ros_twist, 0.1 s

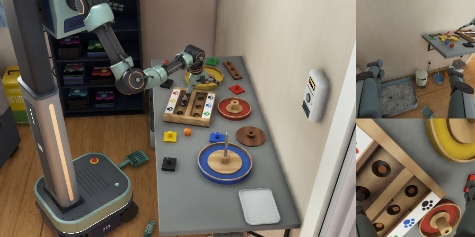R 463 -420 36, 21 -1 -98, 98 -7 21, 126, tips 0 -102 125, 12 99 131, -12 100 130. L 516 335 138, 61 -72 -34, -78 -62 -8, 126, tips 0 75 145, 12 -74 147, -12 -74 147. Base. Camera -654 -1602 1213, 50 60 -63, 77 -64 0

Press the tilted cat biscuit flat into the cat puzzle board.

right_twist: {linear: {x: 0.001, y: -0.002, z: 0.045}, angular: {x: 0.00, y: 0.00, z: 0.00}}
right_gripper: {position: 0.126}
right_thumb: {thumb_x: 0.000, thumb_y: 0.000, thumb_z: 0.000}
right_index: {index_x: 0.000, index_y: 0.000, index_z: 0.000}
right_middle: {middle_x: 0.000, middle_y: 0.000, middle_z: 0.000}
left_twist: {linear: {x: 0.002, y: -0.003, z: 0.000}, angular: {x: 0.00, y: 0.00, z: 0.00}}
left_gripper: {position: 0.126}
left_thumb: {thumb_x: 0.000, thumb_y: 0.000, thumb_z: 0.000}
left_index: {index_x: 0.000, index_y: 0.000, index_z: 0.000}
left_middle: {middle_x: 0.000, middle_y: 0.000, middle_z: 0.000}
cmd_vel: {linear: {x: 0.000, y: 0.000}, angular: {z: 0.00}}
